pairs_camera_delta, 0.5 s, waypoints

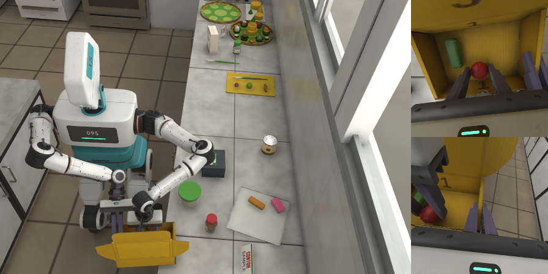R -351 417 1463, 4 99 -11, -100 3 -8, 9. L -236 408 1496, -5 69 73, -100 3 -9, 49. Base. Camera 1434, 5 -68 -73

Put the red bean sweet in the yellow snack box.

R: position x=+0 y=-1 z=+0 rotation rx=-0.2 ry=+0.3 rz=-0.2 grip=-9 | L: position x=-1 y=+14 z=+15 rotation rx=-0.1 ry=+0.0 rz=+0.0 grip=+13 | base forward=+0 left=+0 turn_left=+0.0
